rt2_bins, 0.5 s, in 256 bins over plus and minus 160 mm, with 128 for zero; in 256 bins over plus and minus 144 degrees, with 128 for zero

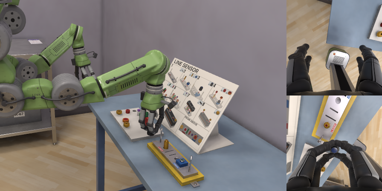R 575 -174 96, 0 1 -100, -81 -59 -1, 0, tips 19 -3 145, 18 6 146, -18 5 144, -18 -5 145. L 406 337 107, 19 -10 -98, 28 -95 15, 126, tips 18 74 147, 18 -74 147, -18 -74 147, -18 74 147. Base. Camera 231 -1022 598, 31 87 -38, 95 -31 6

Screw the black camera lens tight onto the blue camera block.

0 164 45 130 128 128 129 255 128 128 128 128 128 128 128 128 128 128 128 128 128 128 128 128 128 128 0 128 128 128 128 128 128 128 128 128 128 128 128 128 128 128
